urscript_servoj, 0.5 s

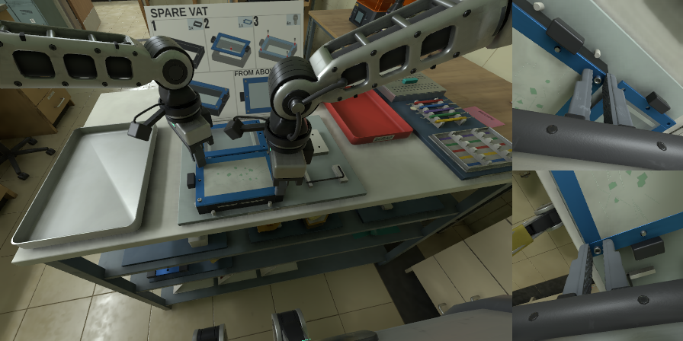R joints 113 31 -120 119 -81 65 -1, 356 -102 62, 0 0 -100, 99 -12 0, 14. L joints 102 21 -111 91 101 -73 4, 458 61 63, 0 -1 -100, 89 46 0, 14. Torso joints 394. Base. Head -10 50. Camera 116 -13 412, 63 -11 -77, -17 -99 0
servoj([1.9638, 0.5324, -2.1005, 2.0829, -1.4111, 1.1375, -0.0235]) # right
rq_move(222) # right
servoj([1.7779, 0.3595, -1.9346, 1.5886, 1.7707, -1.2788, 0.0707]) # left
rq_move(223) # left
set_torso([0.394])
set_base([0.000, 0.000, 0.0000])
set_head([-0.1682, 0.8786])

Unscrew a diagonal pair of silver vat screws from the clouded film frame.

servoj([2.0269, 0.4976, -2.1714, 2.0843, -1.3723, 1.0702, 1.1684]) # right
servoj([1.7283, 0.3720, -1.8671, 1.5828, 1.7247, -1.3329, -1.1255]) # left
set_base([0.000, 0.000, 0.0003])
